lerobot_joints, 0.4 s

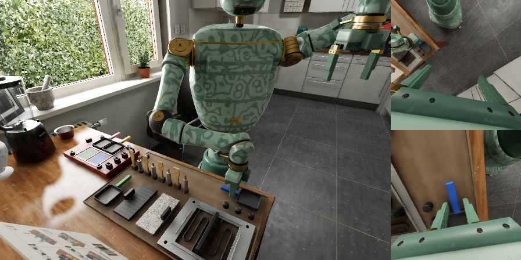R joints 54 21 -79 91 83 -103 46, 416 -68 29, 0 1 -100, -81 58 0, 34. L joints 141 49 -111 110 160 -115 95, 404 232 454, 0 0 -100, 0 100 0, 110. Torso joints 355. Base. Camera 925 -272 595, -87 9 -49, 11 99 0
{"right_j1.pos": 54.2, "right_j2.pos": 20.7, "right_j3.pos": -78.7, "right_j4.pos": 91.1, "right_j5.pos": 83.5, "right_j6.pos": -103.3, "right_j7.pos": 45.9, "right_grip.pos": 31, "left_j1.pos": 141.4, "left_j2.pos": 48.8, "left_j3.pos": -111.4, "left_j4.pos": 109.9, "left_j5.pos": 159.5, "left_j6.pos": -114.7, "left_j7.pos": 94.6, "left_grip.pos": 100, "t1.pos": 354.6, "forward.pos": 0.0, "left.pos": 0.0, "turn_left.pos": 0.0}

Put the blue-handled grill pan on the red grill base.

{"right_j1.pos": 53.8, "right_j2.pos": 20.6, "right_j3.pos": -78.7, "right_j4.pos": 90.6, "right_j5.pos": 82.7, "right_j6.pos": -102.6, "right_j7.pos": 45.4, "right_grip.pos": 31, "left_j1.pos": 141.4, "left_j2.pos": 48.8, "left_j3.pos": -111.4, "left_j4.pos": 109.9, "left_j5.pos": 159.5, "left_j6.pos": -114.7, "left_j7.pos": 94.6, "left_grip.pos": 100, "t1.pos": 354.6, "forward.pos": 0.0, "left.pos": 0.0, "turn_left.pos": 0.0}
